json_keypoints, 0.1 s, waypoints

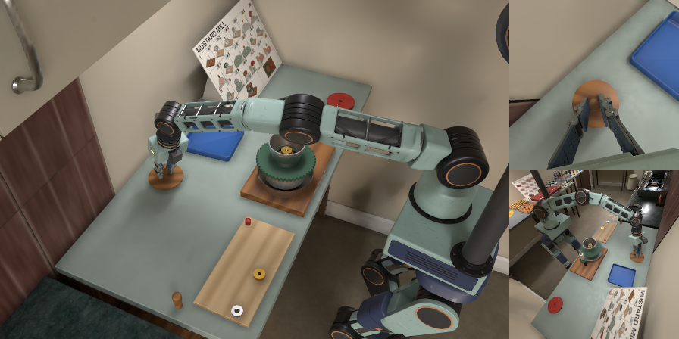R 774 181 40, 33 -11 -94, -34 -94 0, 22. Base. Camera 12 888 1070, 37 -59 -72, -85 -53 0
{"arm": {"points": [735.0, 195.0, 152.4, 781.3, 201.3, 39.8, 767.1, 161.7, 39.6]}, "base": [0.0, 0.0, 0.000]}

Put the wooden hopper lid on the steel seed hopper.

{"arm": {"points": [719.6, 185.8, 194.5, 762.4, 181.8, 82.0, 755.6, 162.7, 81.9]}, "base": [-0.1, -0.9, 0.000]}
